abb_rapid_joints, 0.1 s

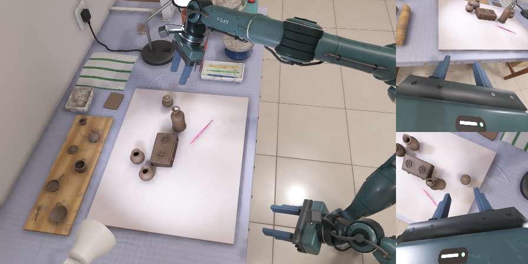R joints 113 32 107 57 81 71 100, 425 -715 141, 40 -7 -91, -16 -99 1, 54. L joints 77 5 -97 88 32 -32 -128, 486 -215 66, 43 -75 -50, -87 -50 -1, 54. Torso joints 266. Camera 777 -41 854, -31 -51 -80, -82 57 -6
T_ROB_R: MoveAbsJ [113.0,32.2,107.4,56.8,81.0,71.5,100.1], vmax, fine, tool0;
T_ROB_R: g_MoveTo 54.0;
T_ROB_L: MoveAbsJ [76.8,4.6,-97.2,88.0,32.5,-31.7,-127.5], vmax, fine, tool0;
T_ROB_L: g_MoveTo 53.9;
Set_torso [266.3];

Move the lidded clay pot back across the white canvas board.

T_ROB_R: MoveAbsJ [113.3,32.4,107.3,56.6,80.9,72.2,100.4], vmax, fine, tool0;
T_ROB_L: MoveAbsJ [76.8,4.7,-97.2,88.0,32.5,-31.7,-127.5], vmax, fine, tool0;
